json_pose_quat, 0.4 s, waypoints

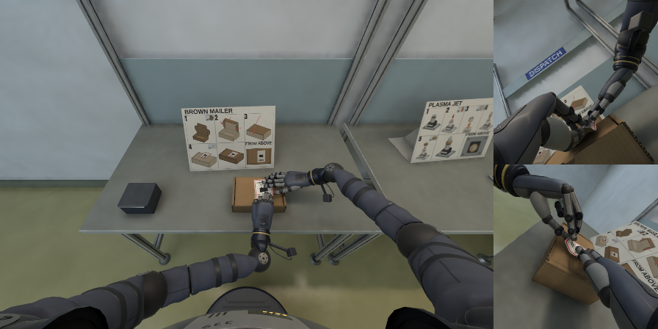R 544 -166 850, 4 25 -97, 17 95 25, 30, tips 55 104 74, 27 144 96, 4 154 102, -17 145 98, -39 121 88. L 483 -82 909, 86 -11 -50, -50 6 -86, 0, tips 16 -39 124, 25 -55 127, 6 -52 127, -10 -42 57, -21 -41 52. Base. Head 0 50. Camera 127 0 1542, 64 0 -77, 0 -100 0
{"right": {"position": [0.544, -0.166, 0.850], "rotation": [0.009, 0.086, 0.988, 0.128], "gripper": 0.030, "thumb": [0.055, 0.104, 0.074], "index": [0.027, 0.144, 0.096], "middle": [0.004, 0.154, 0.102], "ring": [-0.017, 0.145, 0.098], "little": [-0.039, 0.121, 0.088]}, "left": {"position": [0.483, -0.082, 0.909], "rotation": [0.328, -0.573, 0.650, -0.376], "gripper": 0.000, "thumb": [0.016, -0.039, 0.124], "index": [0.025, -0.055, 0.127], "middle": [0.006, -0.052, 0.127], "ring": [-0.010, -0.042, 0.057], "little": [-0.021, -0.041, 0.052]}, "base": [0.000, 0.000, 0.000], "head": [0.001, 0.873]}

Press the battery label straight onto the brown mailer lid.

{"right": {"position": [0.543, -0.171, 0.826], "rotation": [0.010, 0.086, 0.988, 0.128], "gripper": 0.029, "index": [0.027, 0.143, 0.097], "middle": [0.005, 0.152, 0.103], "ring": [-0.017, 0.144, 0.098], "little": [-0.040, 0.123, 0.085]}, "left": {"rotation": [0.329, -0.573, 0.650, -0.376], "index": [0.026, -0.056, 0.128], "ring": [-0.010, -0.042, 0.056]}}
